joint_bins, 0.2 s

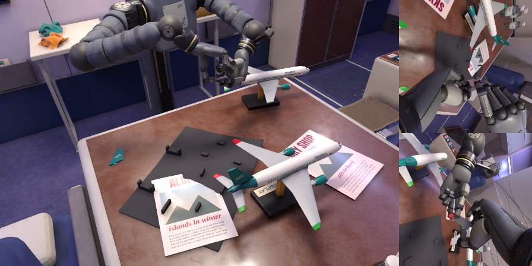R joints 82 59 -67 102 85 -55 -26, 608 -225 989, 43 -6 -90, 45 88 16, 20, tips 17 22 107, 17 71 108, 6 43 70, -10 41 60, -22 40 55. L joints 66 4 -55 73 82 -59 116, 582 -203 979, -20 -98 0, -47 9 88, 0, tips 15 -39 124, 23 -53 125, 7 -52 124, -10 -42 56, -22 -41 51. Torso joints 585. Base. Camera 1184 -828 1444, -59 51 -62, 69 72 -7

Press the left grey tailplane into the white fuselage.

128 128 128 128 128 128 128 54 128 128 128 128 128 128 128 128 129 128 128 129 128 128 128 128 128 128 128 128 128 128 0 128 128 128 128 128 128 128 128 128 128 128 128 128 128 128 128 128 128 128
